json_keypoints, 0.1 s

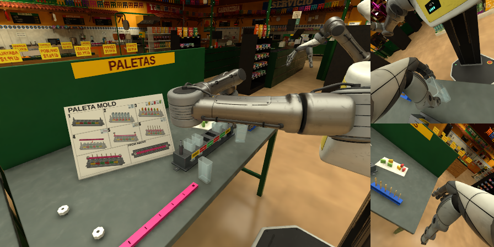R 371 -564 1152, 0 0 -100, 100 0 0, 104, tips 9 -10 133, 25 112 135, 7 113 135, -11 113 131. L 441 -18 927, 0 0 -100, 78 63 0, 49, tips 13 -17 134, 25 -82 135, 6 -82 136, -11 -44 65. Base. Camera 122 742 1328, 60 -67 -44, -75 -67 -1
{"right": {"points": [371.2, -564.1, 1272.3, 309.1, -563.8, 1152.4, 432.8, -563.8, 1152.1], "thumb": [8.8, -10.0, 133.1], "index": [24.9, 112.2, 134.9], "middle": [6.5, 112.7, 135.3], "ring": [-11.4, 113.1, 131.3]}, "left": {"points": [440.3, -17.5, 1047.4, 467.5, 4.0, 927.4, 414.1, -39.5, 927.3], "thumb": [13.1, -17.2, 133.9], "index": [25.3, -82.3, 135.3], "middle": [6.5, -82.3, 135.6], "ring": [-10.9, -43.6, 64.6]}, "base": [0.0, 0.0, 0.000]}

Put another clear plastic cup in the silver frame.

{"right": {"points": [371.4, -564.6, 1272.1, 309.1, -564.2, 1152.3, 432.8, -564.2, 1151.8]}, "left": {"points": [451.9, -11.6, 1091.6, 474.2, 3.9, 971.7, 430.4, -27.5, 971.6], "thumb": [14.1, -29.3, 132.0], "index": [24.8, -76.9, 134.3], "middle": [6.1, -76.9, 133.9], "ring": [-10.9, -44.6, 61.6]}, "base": [-0.1, 0.1, 0.000]}
